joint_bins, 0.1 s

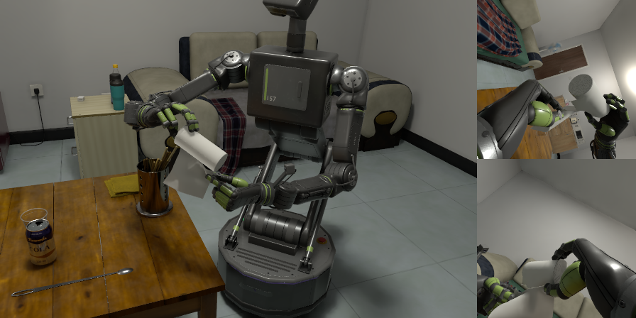R joints 56 39 -41 79 143 -43 -76, 601 -102 936, 36 81 -47, 15 44 88, 51, tips 15 10 124, 24 74 125, 7 77 126, -10 43 56, -22 42 51. L joints 27 6 -27 79 117 -20 14, 594 -41 828, 11 -92 38, -99 -7 12, 0, tips 16 -39 125, 18 -52 126, 6 -45 63, -10 -43 56, -22 -42 51. Torso joints 233. Camera 1427 360 1323, -84 -33 -43, -39 92 5

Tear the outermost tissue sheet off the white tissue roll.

128 128 128 128 128 128 128 94 128 128 128 128 128 128 128 128 128 128 128 128 128 128 128 128 128 128 128 128 128 128 1 128 128 128 128 128 128 128 128 128 128 128 128 128 128 128 128
